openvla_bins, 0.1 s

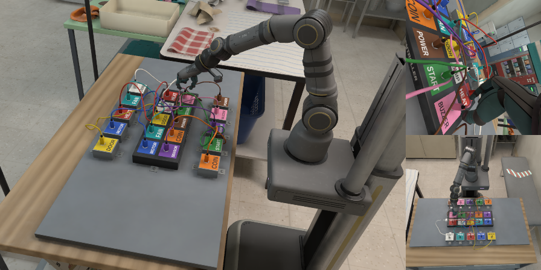R -65 -178 1269, -13 50 86, -99 2 -16, 16, tips 13 19 104, 13 59 105, 6 36 62. Base. Camera 780, 9 -77 -63

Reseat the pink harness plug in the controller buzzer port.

128 129 130 128 128 128 29 127 119 130 126 136 130 128 128 129 128 128 128
